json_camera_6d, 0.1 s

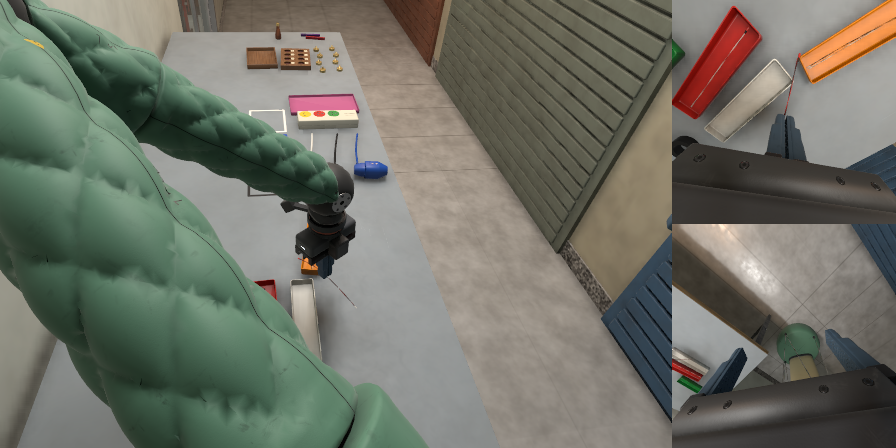R 523 15 575, -5 73 69, 89 34 -29, 110. L -22 93 858, -4 72 69, 73 -45 52, 1. Camera 751, 5 -72 -69
{"right": {"position": [0.523, 0.015, 0.575], "rotation": [0.446, -0.598, 0.666, 0.894, 0.338, -0.295], "gripper": 0.110}, "left": {"position": [-0.022, 0.093, 0.858], "rotation": [-0.683, -0.524, 0.509, 0.730, -0.449, 0.516], "gripper": 0.001}}

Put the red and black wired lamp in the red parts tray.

{"right": {"position": [0.523, 0.015, 0.575], "rotation": [0.446, -0.598, 0.665, 0.894, 0.338, -0.295], "gripper": 0.110}, "left": {"position": [-0.055, 0.100, 0.848], "rotation": [-0.560, -0.589, 0.582, 0.827, -0.355, 0.436], "gripper": 0.005}}
